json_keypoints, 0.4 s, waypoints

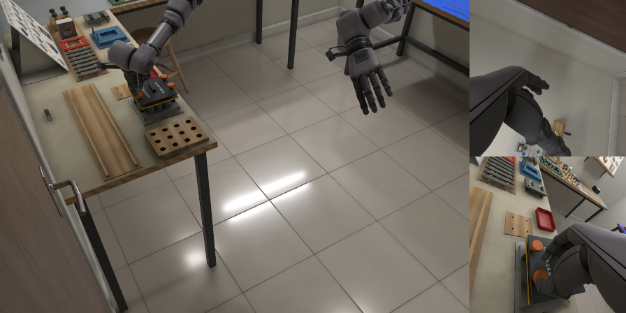R 346 -456 918, 0 0 -100, -96 -28 0, 30, tips 15 24 124, 22 69 125, 5 69 125, -11 40 66, -27 38 59. L 480 332 1119, 34 53 -78, -92 2 -39, 96, tips 15 12 123, 26 -105 124, 5 -106 125, -16 -106 122, -40 -102 103. Base. Camera 1428 305 1778, -68 -25 -69, -32 95 -2
{"right": {"points": [345.7, -455.9, 1038.1, 369.6, -448.6, 918.1, 322.0, -462.7, 918.0], "thumb": [14.7, 24.3, 124.0], "index": [22.5, 69.2, 125.2], "middle": [5.0, 68.8, 125.2], "ring": [-11.3, 40.4, 65.7], "little": [-27.0, 37.5, 59.1]}, "left": {"points": [439.8, 268.7, 1212.5, 426.9, 333.3, 1096.6, 533.9, 330.9, 1141.4], "thumb": [15.0, 12.0, 123.1], "index": [25.9, -105.4, 124.4], "middle": [5.0, -106.2, 125.3], "ring": [-16.1, -106.3, 121.7], "little": [-39.7, -102.0, 103.2]}, "base": [0.0, 0.0, 0.000]}

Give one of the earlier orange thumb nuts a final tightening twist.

{"right": {"points": [319.5, -486.4, 1038.1, 335.6, -467.2, 918.1, 302.8, -504.7, 918.0], "thumb": [14.6, 24.5, 123.9], "index": [22.1, 70.3, 125.1], "middle": [5.0, 68.7, 125.3], "ring": [-11.5, 40.6, 65.8], "little": [-27.2, 37.1, 59.5]}, "left": {"points": [439.8, 268.8, 1212.4, 426.5, 333.3, 1096.5, 533.6, 330.7, 1140.9]}, "base": [0.3, -0.3, 0.000]}
